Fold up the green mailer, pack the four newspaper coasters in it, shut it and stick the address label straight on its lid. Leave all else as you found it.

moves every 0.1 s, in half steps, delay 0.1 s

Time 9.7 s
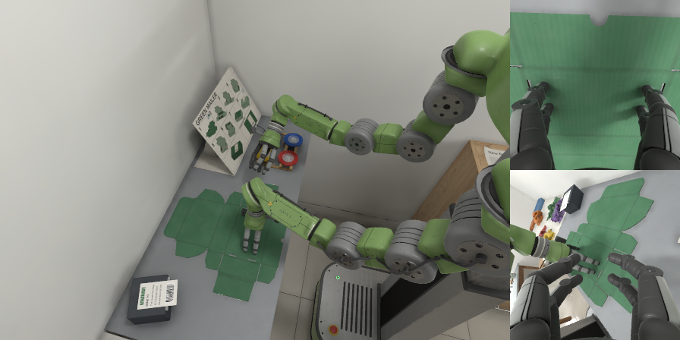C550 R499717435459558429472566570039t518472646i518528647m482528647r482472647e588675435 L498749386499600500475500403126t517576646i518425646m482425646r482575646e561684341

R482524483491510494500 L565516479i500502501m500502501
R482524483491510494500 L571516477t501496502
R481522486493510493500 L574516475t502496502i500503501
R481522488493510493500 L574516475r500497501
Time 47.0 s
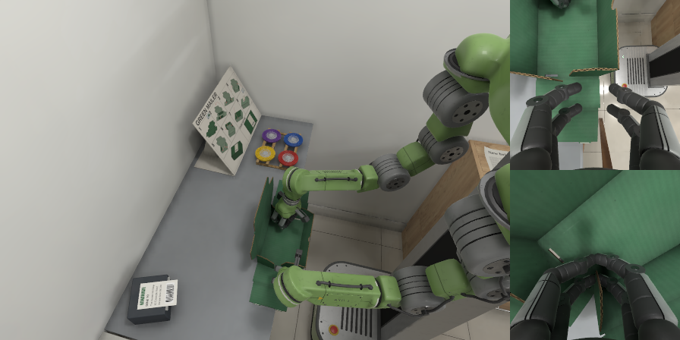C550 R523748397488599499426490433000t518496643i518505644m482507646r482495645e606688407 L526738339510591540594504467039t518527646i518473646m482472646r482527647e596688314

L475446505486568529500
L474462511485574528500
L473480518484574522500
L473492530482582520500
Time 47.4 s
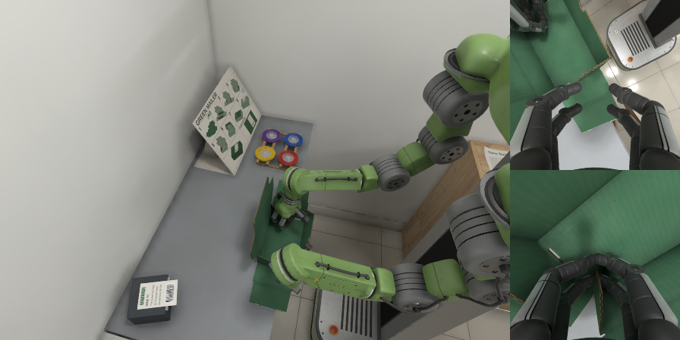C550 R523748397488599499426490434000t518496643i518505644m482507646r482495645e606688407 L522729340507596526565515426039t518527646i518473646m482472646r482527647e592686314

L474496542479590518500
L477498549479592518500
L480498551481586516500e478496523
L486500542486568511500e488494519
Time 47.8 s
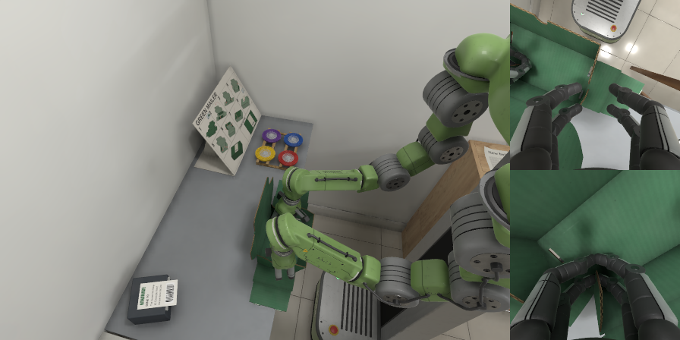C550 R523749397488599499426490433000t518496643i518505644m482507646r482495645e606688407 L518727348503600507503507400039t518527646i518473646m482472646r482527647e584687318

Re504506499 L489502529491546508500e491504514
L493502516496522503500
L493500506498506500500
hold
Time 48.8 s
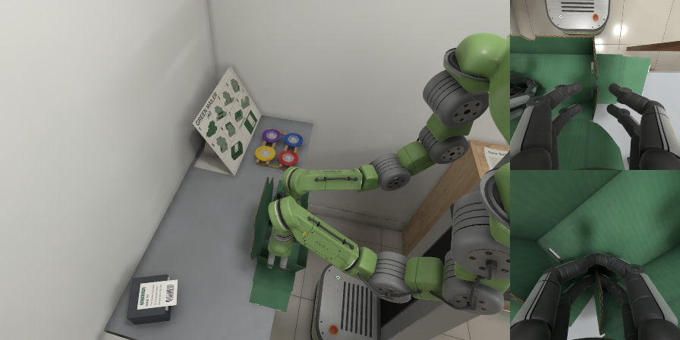C550 R523749397488599499426490433000t518496643i518505644m482507646r482495645e606688407 L516727353499600500474500404039t518527646i518473646m482472646r482527647e582687321

L491506504
L489506504
hold
hold
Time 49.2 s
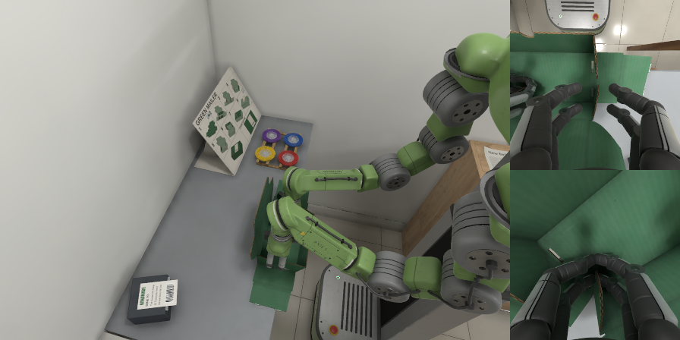C550 R523748397488599499426490433000t518496643i518505644m482507646r482495645e606688407 L516727353500600500474500404039t518527646i518473646m482472646r482527647e581687322

hold
L496522501t500497500i500503500m500504500r500495500
L494542499t500496500i500504500m500505500
L494550499r500495500
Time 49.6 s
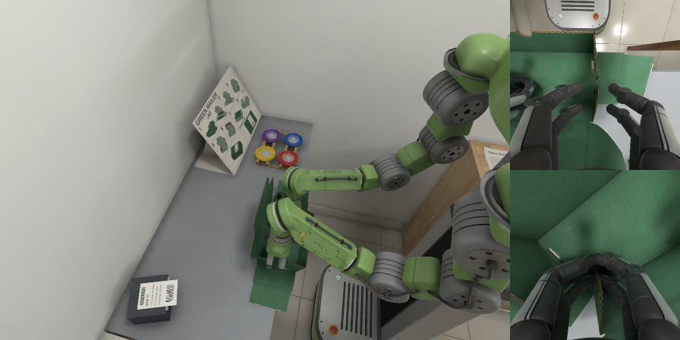C550 R523748397488599499426490433000t518496643i518505644m482507646r482495645e606688407 L516730353500600500474500403036t518526646i518474646m482474646r482525647e582688322

L495548503t500496501i500504501m500505500r500495500
L496544503t500496500i500504500m500505500r500495500
L497536505t500496500i500504500r500495500
L497524507t500495500i500505500m500505500r500495500
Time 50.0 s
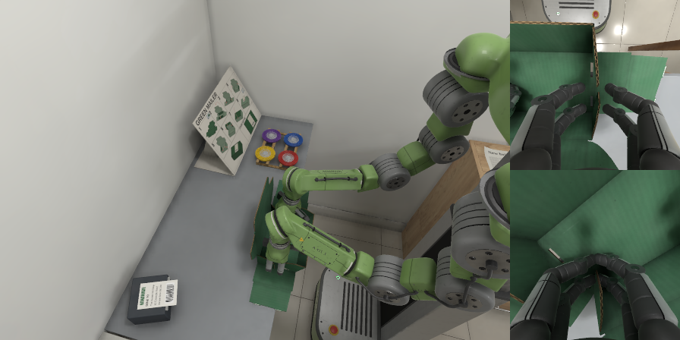C550 R523749397488599499426490433000t518496643i518505644m482507646r482495645e606688407 L515740353500600500474500403027t518521647i518478646m482480646r482519647e583691321

L498512509t500495500i500505500m500505500r500495500
L498506509t500495500i500505500r500495500
L498504509t500495500i500505500m500505500r500494500
Lt500495500i500505500m500505500r500494500
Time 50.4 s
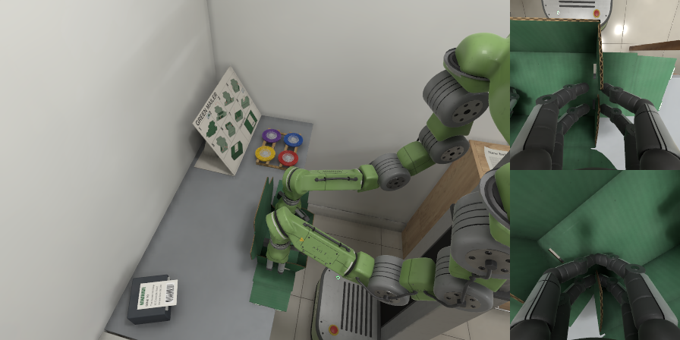C550 R523748397488599499426490433000t518496643i518505644m482507646r482495645e606688407 L516742355500600500474500403015t518515646i518484646m482485646r482514647e583692321

Lt500495500i500505500m500505500r500494500
Lt500495500i500505500m500505500r500494500
Lt500495500i500505500m500505500r500494499
Lt500495500i500505500m500505500
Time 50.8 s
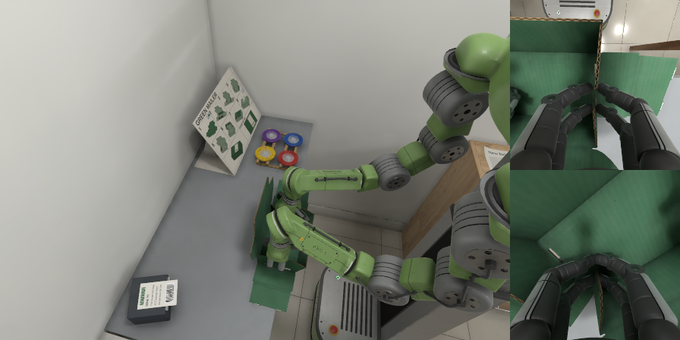C550 R523748397488599499426490433000t518496643i518505644m482507646r482495645e606688407 L516742355499600500474500403003t518509647i518490647m482490647r482508647e583692321

L496504503t500498500i500505500m500500499r500499499
Lt500495497i500507496m500508496r500491496
L496504503t500489494i500517491m500517491r500481490
Lt500482490i500524485m500526486r500473484
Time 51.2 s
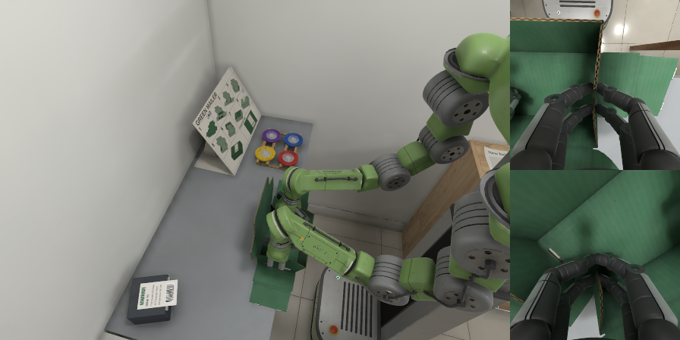C550 R523749397488599499426490433000t518496643i518505644m482507646r482495645e606688407 L516742356499600500474500403000t518507647i518492647m482491646r482507647e583692321

Li500524486
Lr500474485
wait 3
L496500503
hold
hold
R504532501
R504522501t501511495i500478488m500476486r500522487
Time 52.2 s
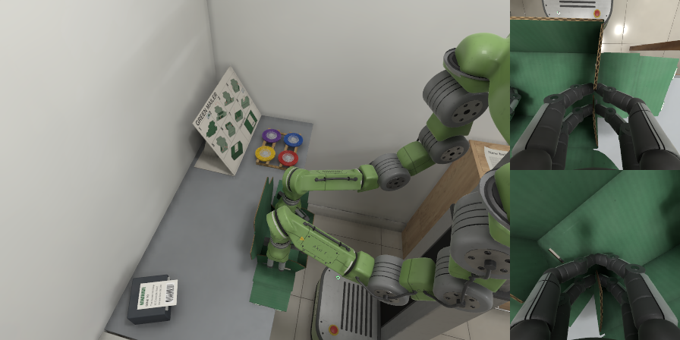C550 R523748397488599499426490433000t518496643i518505644m482507646r482495645e606688407 L516742356500600500474500403000t518506646i518493646m482493646r482506646e583692321

R504508499t501496500i500498497m500495495r500502496
R504492499t501480503i500517502m500515500r500483501
R504466497t500477503i500522502m500521501r500478502 L500504502
R504438499498498502500t500481503m500522502r500477502e500492500 L502508502e500498500
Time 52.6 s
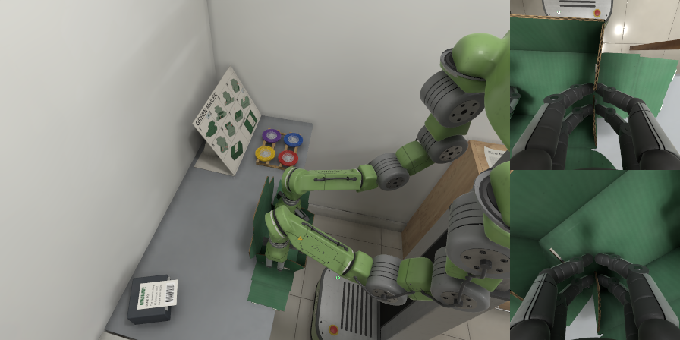C550 R523747397490599500426492434011t519485645i518512645m482513645r482487645e606688407 L515742356500600500474500403000t518506646i518493646m482493646r482506646e583692321

R516420507490490500500t500492501m500512501r500489501 L505518503e500502500
R526412517481480498500t500498500m500504500r500497500 L503530504e498506500
R533426530477472498500 L501540504e500508500
R539448543474466501500m500499500 L500550500e502510500
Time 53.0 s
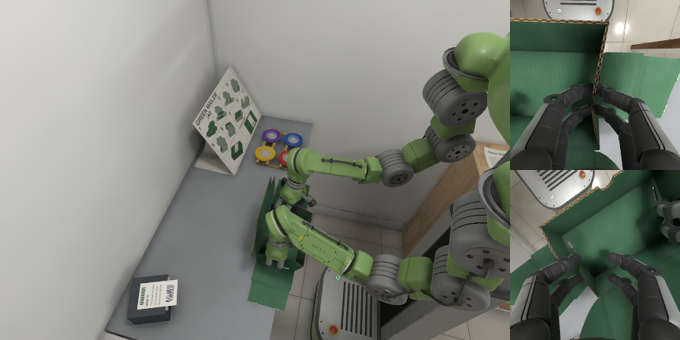C550 R527730399489599489432485428039t518472647i518527647m482529647r482471647e608684408 L515744357499600501474500404000t518505645i518492646m482492646r482505646e583692322

R550466563471460510500 L501554496e504512497
R557474580471458518500 L501552496500500498500
R560482584472460524500 L501542496500504502500
R554486577477466525500 L497530496502506508500
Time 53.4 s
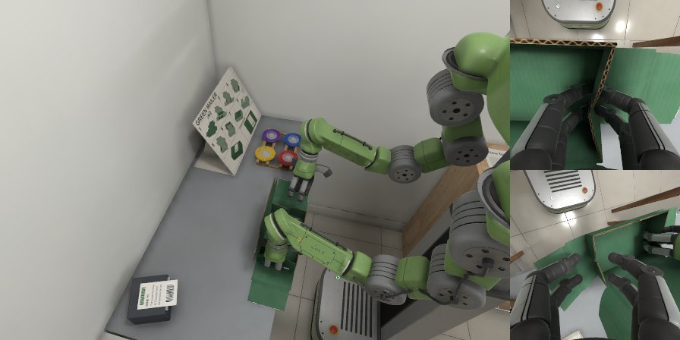C550 R537723410487594469454466418039t518472647i518527647m482528647r482472647e617683411 L514748358498600501474501403000t517505645i518492646m482492645r482505645e583693322

R535494554483476518500 L497528496503506514500
R514500528491486508500 L497528496504504520500
R498502513 L497526496507502523500
L499526496507500523500
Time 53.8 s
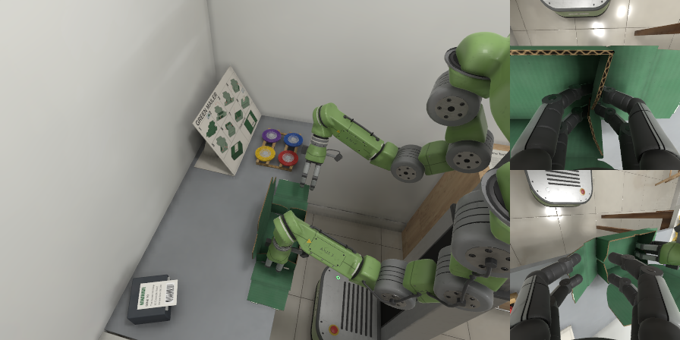C550 R546720422481586453475450417039t518472647i518527647m482528647r482472647e621682411 L513748358486599505470500405000t518504644i518491645m482492646r482505646e587695319

L501528496505500515500
L502528498502500508500
hold
hold
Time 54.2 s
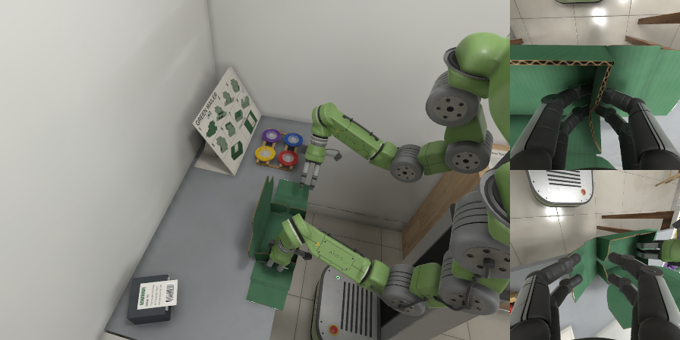C550 R546720422481587454475450417039t518472647i518527647m482528647r482472647e620682411 L513748358478597507470500405000t518504644i518491644m482492646r482506646e593696317

hold
hold
R496502499
R494502499
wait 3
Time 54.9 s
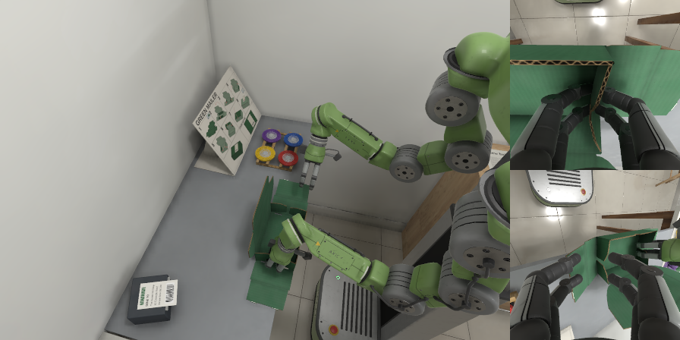C550 R546720422482587454475450417039t518472647i518527647m482528647r482472647e620682411 L513748358478597507470500405000t518504644i518491644m482492646r482506646e593696317

R513522536487500505500
R529542572473500509500
R528554576474500511500
R521562561479500508500
